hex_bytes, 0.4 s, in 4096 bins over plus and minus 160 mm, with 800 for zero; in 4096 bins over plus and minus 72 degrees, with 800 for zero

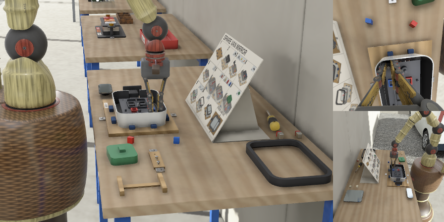R -34 599 1698, 0 100 0, -100 0 -9, 13. Base. Camera 658, 0 33 94, 100 -1 0

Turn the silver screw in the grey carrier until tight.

8017F9800800800800FFF800800800
